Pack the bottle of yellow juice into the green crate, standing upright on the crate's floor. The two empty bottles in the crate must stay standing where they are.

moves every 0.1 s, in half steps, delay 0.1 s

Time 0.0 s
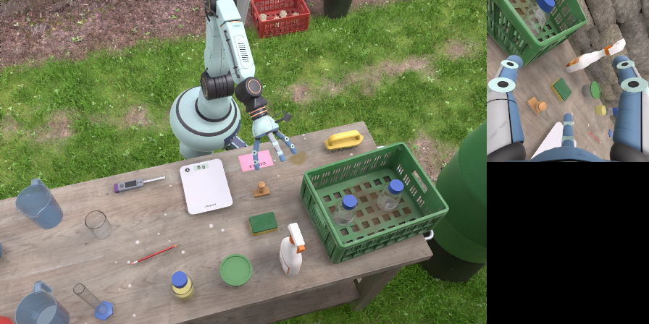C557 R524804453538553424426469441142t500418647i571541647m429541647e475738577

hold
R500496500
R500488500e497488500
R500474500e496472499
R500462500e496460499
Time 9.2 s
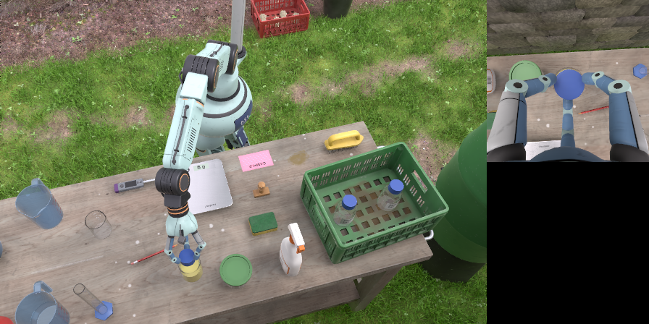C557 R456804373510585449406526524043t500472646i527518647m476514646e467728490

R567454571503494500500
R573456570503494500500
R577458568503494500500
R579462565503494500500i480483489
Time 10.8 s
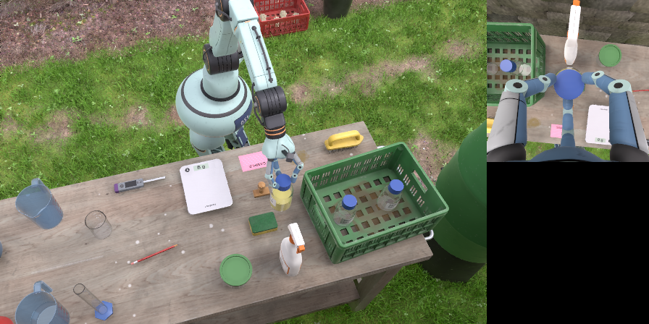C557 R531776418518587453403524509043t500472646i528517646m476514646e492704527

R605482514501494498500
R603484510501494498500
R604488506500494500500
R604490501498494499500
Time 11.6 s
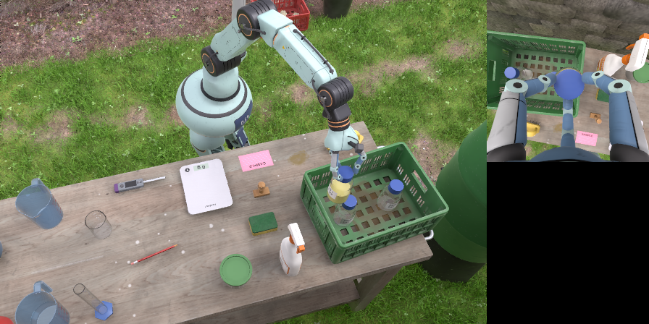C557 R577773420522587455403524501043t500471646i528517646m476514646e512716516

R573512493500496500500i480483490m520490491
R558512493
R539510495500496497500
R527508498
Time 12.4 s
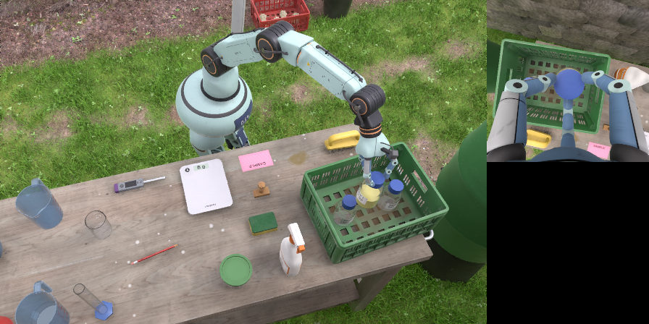C557 R595777418524587456403525497043t500471646i528516646m477514646e522726510

hold
hold
R510502500
R522512497499498502500
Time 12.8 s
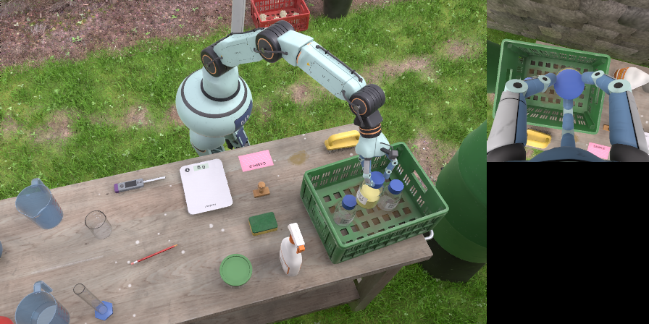C557 R595777418524587456403525497043t500471646i528516646m477514646e522727510

R536530495499496502500i480483490m518489491
R546546492500496500500
R546564492501496498500
R540578493500496500500
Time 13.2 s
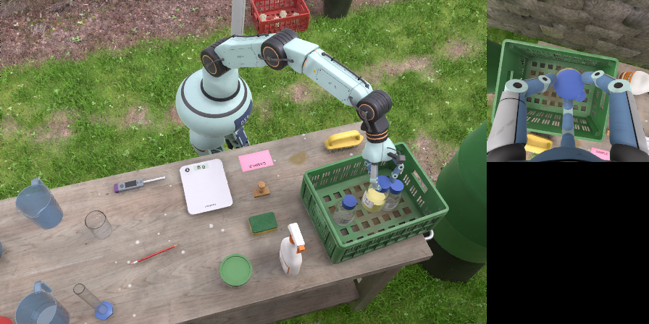C557 R603785417524587457403524495043t500471646i528516646m476514646e529736506

R531588496500496500500
R523588500500496500500
R514584501498496499500
R507578500
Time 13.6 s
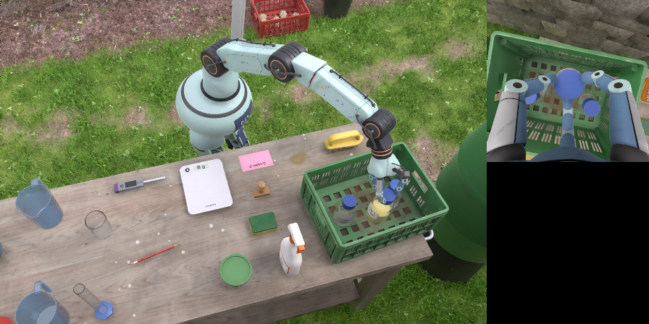C557 R610804416525587458403524492043t500471646i528516646m476514646e533744503

R503566500500498500500
R502554501
R499538502
R499526502
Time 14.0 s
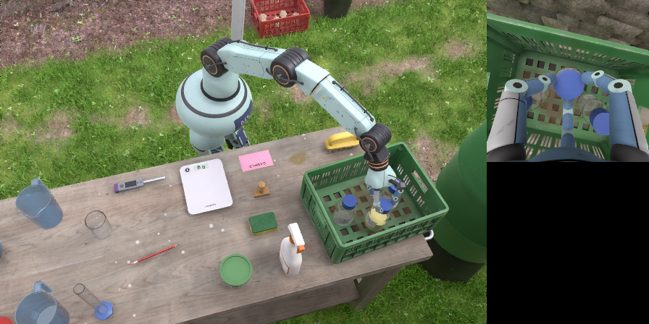C557 R611819416525587458403524491043t500471646i528516646m476514646e534747502

R499518502
R500516500
R500514500
R500512500
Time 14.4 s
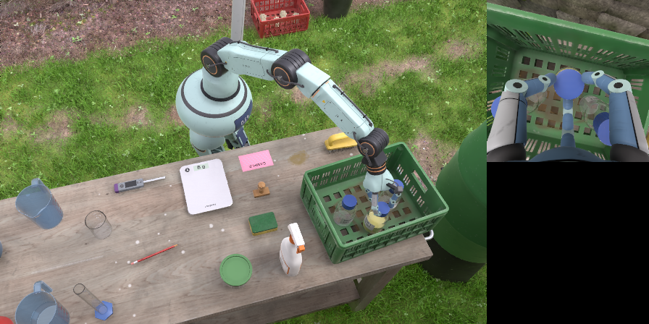C557 R611823416526587458403524491043t500471646i528516646m476514646e535748502

hold
R499500502
hold
hold
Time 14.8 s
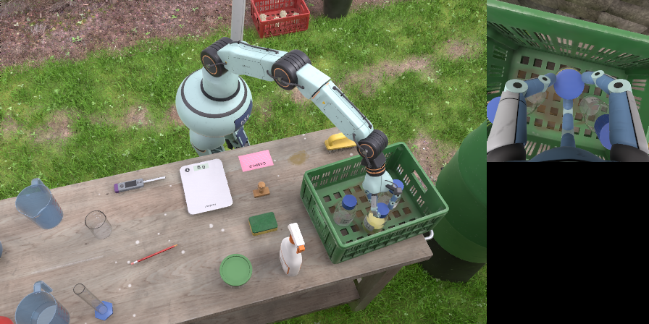C557 R611824416526587458403524491043t500471646i528516646m477514646e535748502

R500502500t500509497i489491496m509494496
R500500500t500501500i499500500m500500501
R500498500t500498500i502501500m498501500
R500494500t500496500i503502500m497502500
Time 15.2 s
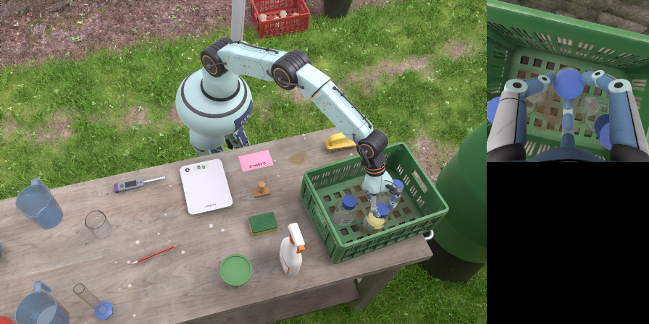C557 R610824416526587458403524491045t500470647i529517647m476514647e535748502

R500486500t500489500i508504500m490506500
R500476500t500479500i519510499m481511500
R498460503t500483500i513507500
R497442508498500499500i507504500m489506500
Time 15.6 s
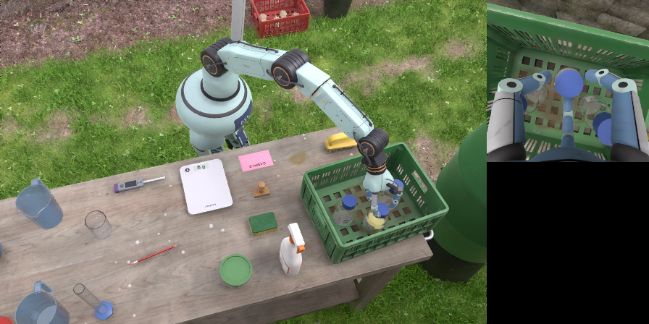C557 R610820416526587458403524491074t500455647i541523647m463521647e534746502

R491424516495500496500
R484416525495500496500
R477418538495500496500
R473428545495500496500
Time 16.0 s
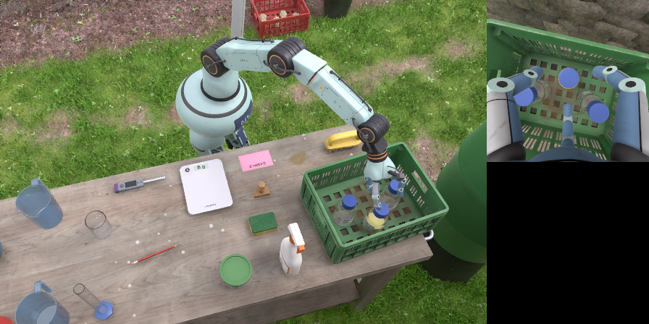C557 R608804420528585455404526490085t500449647i544525647m456525647e528732509

R472442544
R475458539
R483474530499500502500
R491486518
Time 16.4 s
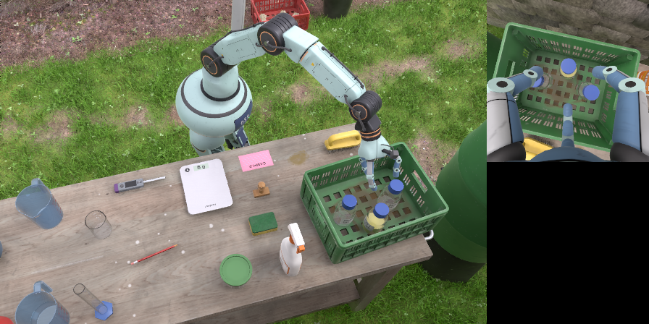C557 R602792429529584454404528490085t500449647i544525647m456525647e522721517

R497494508
R499498502
hold
hold
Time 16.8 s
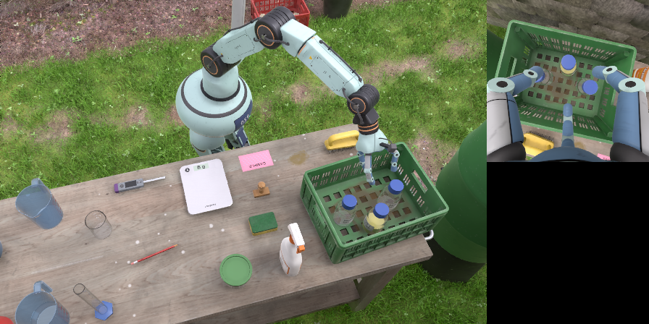C557 R601791431529584453404527490085t500449647i544525647m456525647e521720518

hold
hold
hold
hold
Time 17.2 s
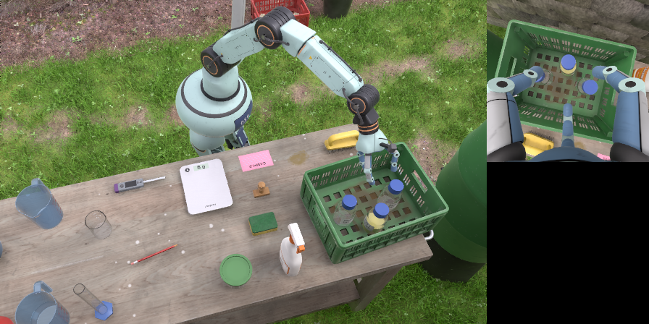C557 R601791431529584453404527490085t500449647i544525647m456525647e521720518

hold
hold
hold
hold
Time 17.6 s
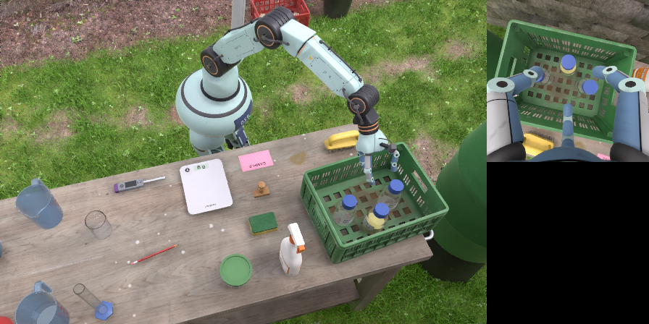C557 R601791431529584453404527490085t500449647i544525647m456525647e521720518

done
